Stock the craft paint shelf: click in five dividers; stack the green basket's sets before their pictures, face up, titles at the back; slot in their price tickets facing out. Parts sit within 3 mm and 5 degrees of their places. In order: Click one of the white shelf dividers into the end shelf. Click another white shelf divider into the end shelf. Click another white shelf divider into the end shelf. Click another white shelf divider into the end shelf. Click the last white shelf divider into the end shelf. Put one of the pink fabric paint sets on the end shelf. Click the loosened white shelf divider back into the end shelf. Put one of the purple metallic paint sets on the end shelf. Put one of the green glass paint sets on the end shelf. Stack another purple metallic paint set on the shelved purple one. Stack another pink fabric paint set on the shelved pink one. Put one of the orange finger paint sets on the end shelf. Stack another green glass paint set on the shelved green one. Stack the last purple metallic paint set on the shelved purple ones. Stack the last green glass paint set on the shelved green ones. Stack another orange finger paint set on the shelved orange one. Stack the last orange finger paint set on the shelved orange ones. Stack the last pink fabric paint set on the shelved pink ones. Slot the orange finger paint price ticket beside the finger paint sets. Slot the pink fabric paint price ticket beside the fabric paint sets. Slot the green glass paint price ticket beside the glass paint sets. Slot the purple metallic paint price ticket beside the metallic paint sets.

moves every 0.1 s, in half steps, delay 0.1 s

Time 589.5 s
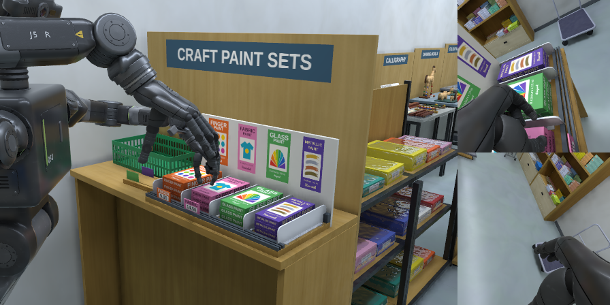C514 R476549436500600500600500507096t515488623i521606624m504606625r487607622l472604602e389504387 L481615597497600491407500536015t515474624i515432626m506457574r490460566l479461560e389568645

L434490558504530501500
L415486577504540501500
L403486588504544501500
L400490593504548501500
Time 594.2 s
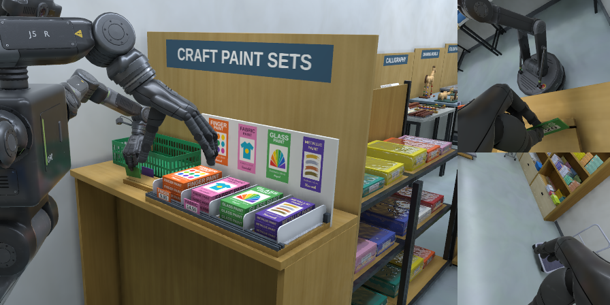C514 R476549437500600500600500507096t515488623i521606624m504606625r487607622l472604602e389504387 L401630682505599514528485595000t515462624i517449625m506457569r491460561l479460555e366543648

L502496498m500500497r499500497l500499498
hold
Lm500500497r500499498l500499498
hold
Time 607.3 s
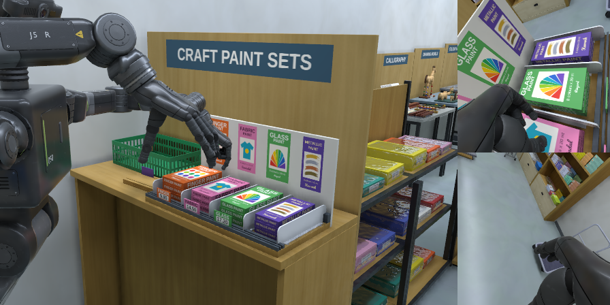C514 R476549436500600500600500507096t515488623i521606624m504606625r487607622l472604602e389505387 L490604608491600499400491500015t515474625i515432626m506457574r490460566l479461560e400554644

B511511536
B515514546
B515514545
B511510532
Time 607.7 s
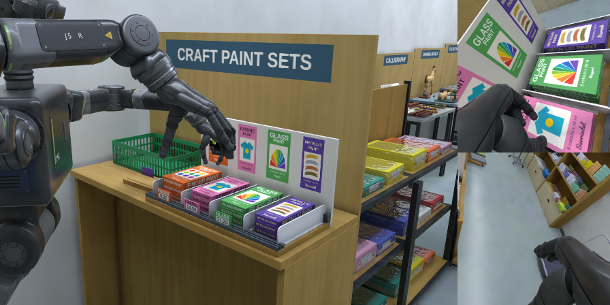C514 R486549450500600500599500516096t515488623i521606624m504606625r487607622l472604602e404505393 L484604622491600499401491490015t515474625i515432626m506457574r490460566l479461560e391554650

B504504514
hold
hold
hold
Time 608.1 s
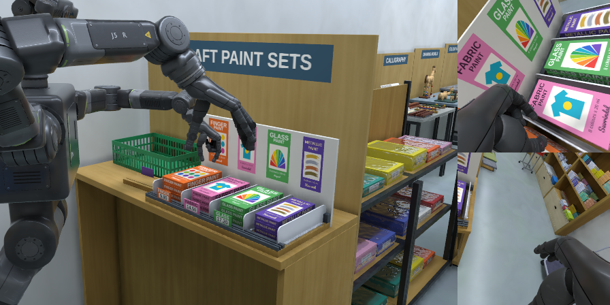C514 R493549461499600499597501522096t515488623i521606624m504606625r487607622l472604602e413505398 L481605632491600497402491485015t515474625i515432626m506457574r490460566l479461560e385554654

hold
hold
hold
hold
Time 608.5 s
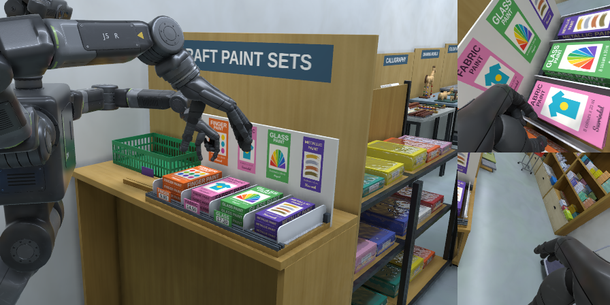C514 R492549459500600500598500522096t515488623i521606624m504606625r487607622l472604602e413505398 L480604631491600498402491485015t515474625i515432626m506457574r490460566l479461560e386554653

hold
hold
hold
L491502507500506500500
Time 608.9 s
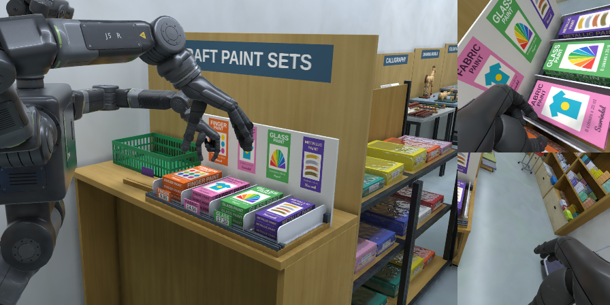C514 R492549460500600500598500522096t515488623i521606624m504606625r487607622l472604602e413505398 L480604631491600498402491485015t515474625i515432626m506457574r490460566l479461560e386554653

L481506520500516502500
L460512539499532506500
L442516555501546508500
L424520568501560510500
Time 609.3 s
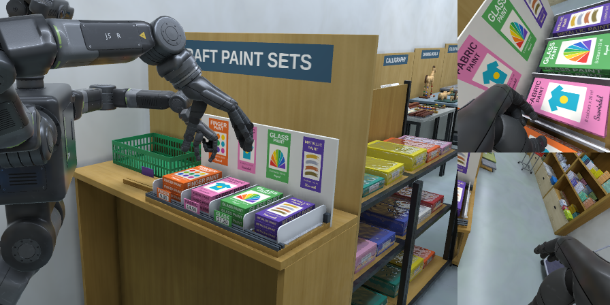C514 R492549459500600500598500522096t515488623i521606624m504606625r487607622l472604602e413505398 L477606635489599499401489496015t515474625i515432626m506457574r490460566l479461560e382554654

L415524579503568510500
L410526585505574511500
L410528585505574511500
L408528582507576511500
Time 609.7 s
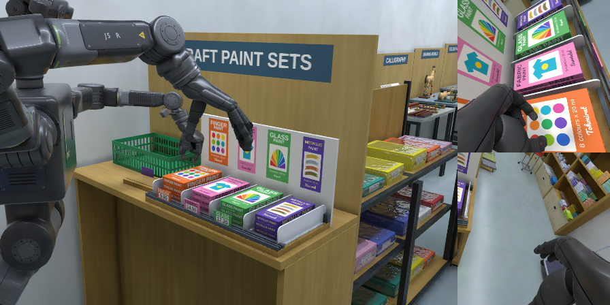C514 R492549460500600500598500522096t515488623i521606624m504606625r487607622l472604602e413505398 L460611650483598507409482538015t515474625i515432626m506457574r490460566l479461560e371554655

L408526582509576509500
L408526580509576507500
L406526582511576508500
L406528582511576506500
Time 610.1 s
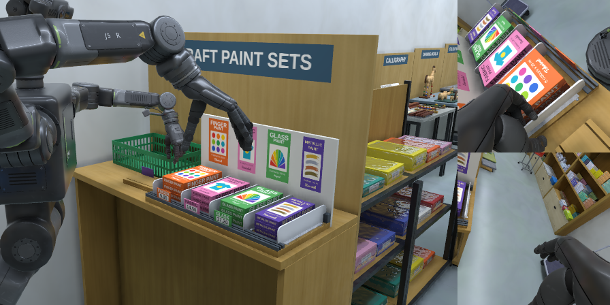C514 R492549460500600500598500522096t515488623i521606624m504606625r487607622l472604602e413505398 L442616668484597520441474576015t515474625i515432626m506457574r490460566l479461560e366553655

L404528584512576504500
L408528580512574504500
L415530575512568502500
L429530563510556501500
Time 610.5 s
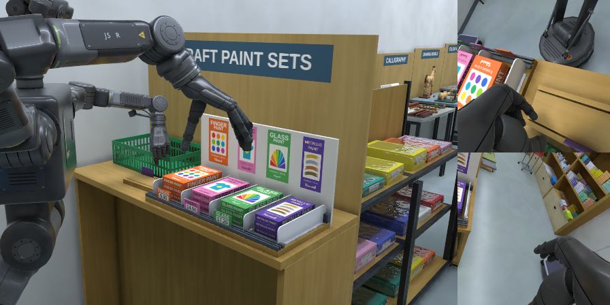C514 R492549460500600500598500522096t515488623i521606624m504606625r487607622l472604602e413505398 L423622685495594533485467593015t515474625i515432626m506457574r490460566l479461560e362553654

L447528545508542501500
L470522526506526501500
L488516511504512501500
L500508502
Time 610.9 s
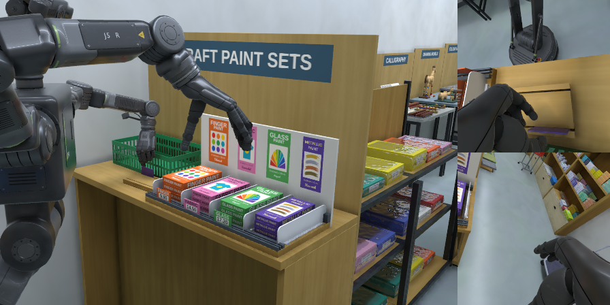C514 R492549460500600500598500522096t515488623i521606624m504606625r487607622l472604602e413505398 L412628695506592538515462591015t515474625i515432626m506457574r490460566l479461560e360552654

L502502498500502500500
hold
hold
L500498498
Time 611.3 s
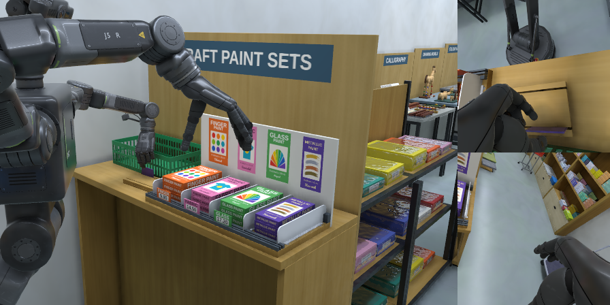C514 R492549460500600500598500522096t515488623i521606624m504606625r487607622l472604602e413505398 L412629695507592538516461591015t515474625i515432626m506457574r490460566l479461560e360553654

hold
hold
L502496498
L504496499
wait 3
L503502506490500503500t500495500i500503500
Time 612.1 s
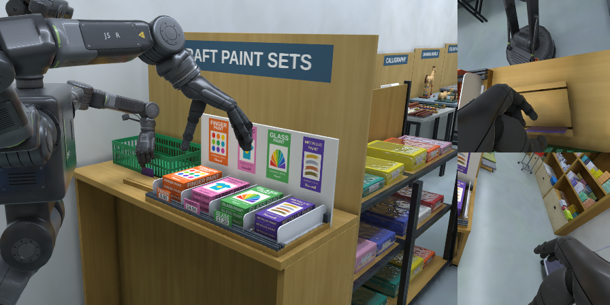C514 R492549460500600500598500522096t515488623i521606624m504606625r487607622l472604602e413505398 L412629695507592538516461591015t515474625i515432626m506457574r490460566l479461560e360553654

L506508513479500505500t500493500i500506500
L510514515477502505500
L509520509483502504500t500494500i500506500e557518500
L505524505t500494500i501506500e536512499
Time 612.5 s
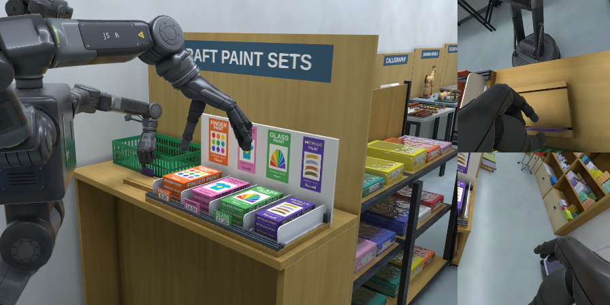C514 R492549460500600500598500522096t515488623i521606624m504606625r487607622l472604602e413505398 L413631697505596528517472594007t515469625i515437626m506457574r490460566l479461560e368557654

L502524500t500494500i501506500
L498522498t500494500i501506500
L498512498t500494500i501506500
hold
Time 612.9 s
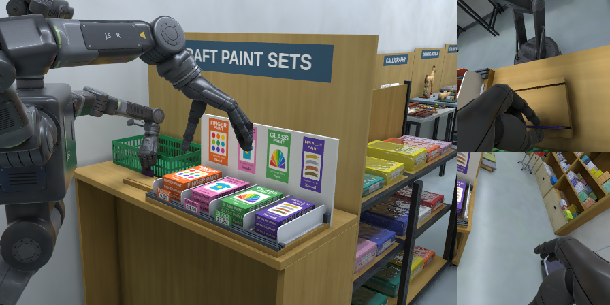C514 R492549460500600500598500522096t515488623i521606624m504606625r487607622l472604602e413505398 L413636698504597525518475595000t515462625i516443626m506457574r490460566l479461560e373559654

L502500498t501494498i501505498l500500499
Lt502490496i501509496m500500497r500500498l500500498
Lt502487495i501512495r500500497l501500497
L502496498m500500497
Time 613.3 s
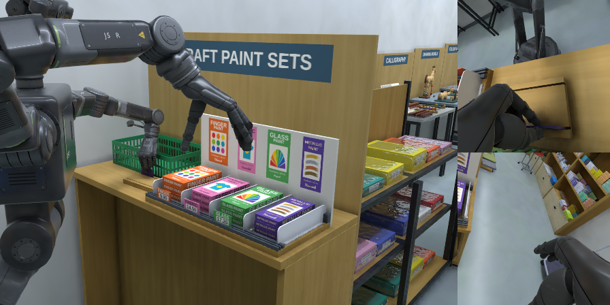C514 R492549460500600500598500522096t515488623i521606624m504606625r487607622l472604602e413505398 L413637698504597525518475595000t514460625i517445626m506457574r490460566l479461559e374559654

L500490498i502511496m500500497r500500497l501499497
L500482498t503488496m500500497r500500497
L500474498m500500497l500500498
L502464498m500500497r500500497l500500498
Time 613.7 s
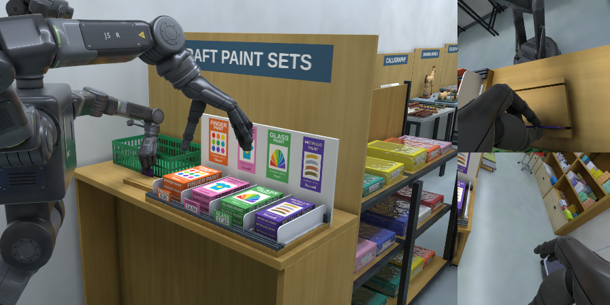C514 R492549460500600500598500522096t515488623i521606624m504606625r487607622l472604602e413505398 L413635698504597525518475595000t514460624i516446626m506457569r490460562l479460556e373559654

L502458498
L500470500i502512495m500500497r500499497l500499498
hold
hold
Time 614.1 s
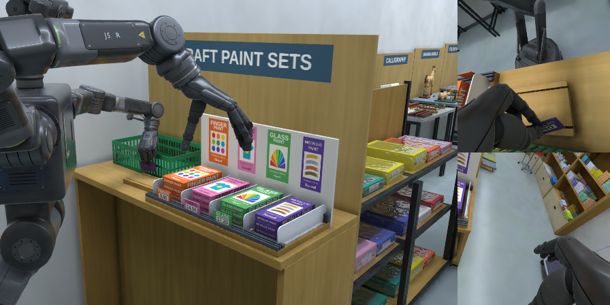C514 R492549460500600500598500522096t515488623i521606624m504606625r487607622l472604602e413505398 L413629698504597525518475595000t515459624i516446626m506457566r490460559l479460553e371557654

Lm500499498r499499498l500499498
hold
L503492496500498500500
L503484494m500499499r500498499
L510470483498492500500
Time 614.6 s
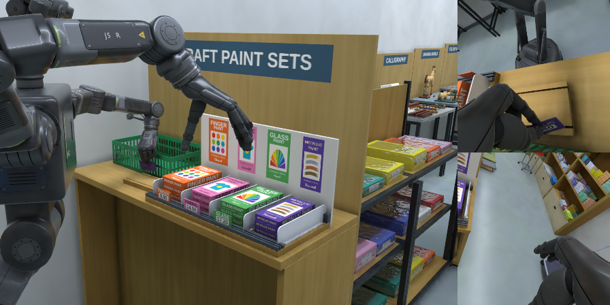C514 R492549460500600500598500522096t515488623i521606624m504606625r487607622l472604602e413505398 L413629698504597525518475595000t515459624i516446625m506455564r490458556l478459551e371557655

L521454466498480500500
L538442441496464499500
L554438416494450499500
L564438398494440499500
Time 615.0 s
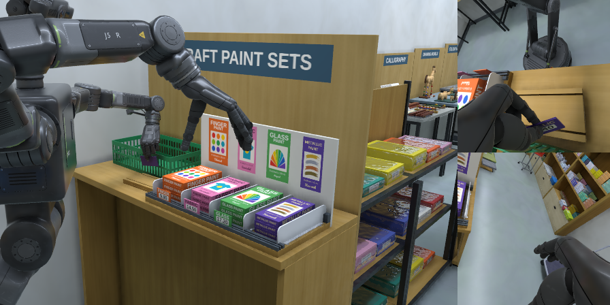C514 R492549460500600500598500522096t515488623i521606624m504606625r487607622l472604602e413505398 L417621692501597524505476597000t515459624i516446625m507455563r490457556l478459551e366554655

L570440388492432499500
L572440383492428499500
L572442383492428497500
L570444386495432495500
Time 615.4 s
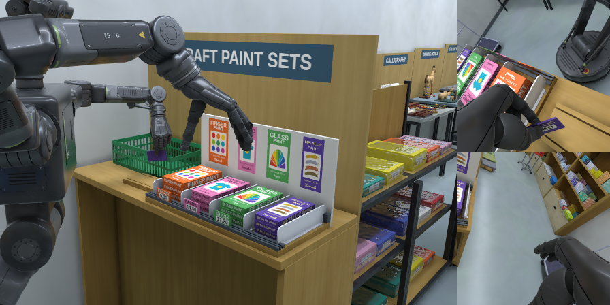C514 R492549460500600500598500522096t515488623i521606624m504606625r487607622l472604602e413505398 L429609671493598518463480591000t515459624i516446625m507455563r490457556l478459551e359551654

L562450399495438495500
L551460420495450495500
L534472446496466497500
L520484470498482498500
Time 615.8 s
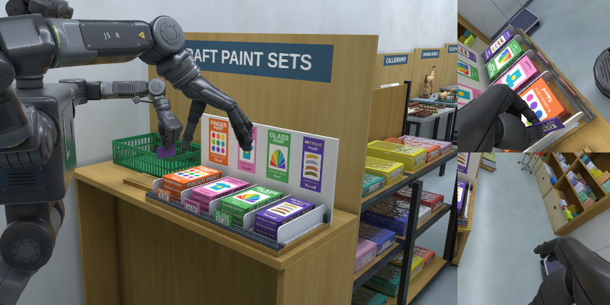C514 R492549459500600500598500522096t515488623i521606624m504606625r487607622l472604602e413505398 L442600650489599511429484568000t515459624i516446625m507455563r490457556l478459551e356549653

hold
L503498496498498500500
hold
hold
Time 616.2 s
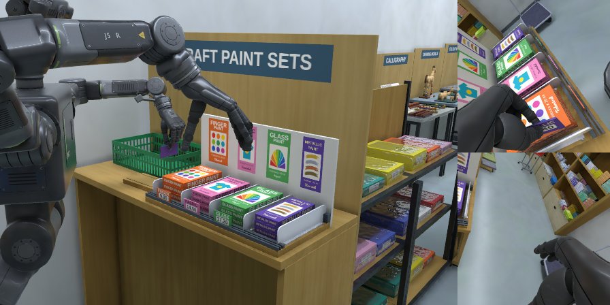C514 R492549460500600500598500522096t515488623i521606624m504606625r487607622l472604602e413505398 L444598647489599510423485562000t515459624i516446625m507455563r490457556l478459551e357549653

hold
hold
B500496498
B500486490
B500471480
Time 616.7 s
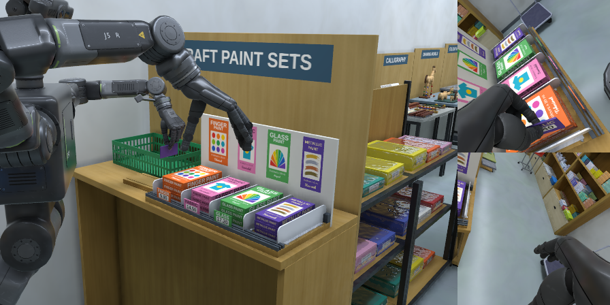C514 R492548459500600500598500522096t515488623i521606624m504606625r487607622l472604602e413505397 L444598646489599509423486563000t515459624i516446625m507455563r490457556l478459551e357549653

L504494488502500500500 B500458472
B500451468
B500450467
B499455470
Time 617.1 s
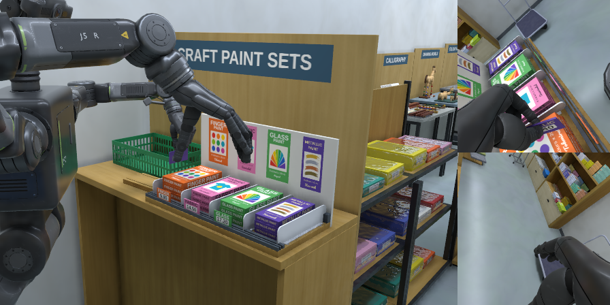C514 R491549435500600500599500514096t515488623i521606624m504606625r487607622l472604602e407506379 L457598625489599510428486568000t515459624i516446625m507455563r490457556l478459551e371549639

B499465476
B500479486
hold
hold
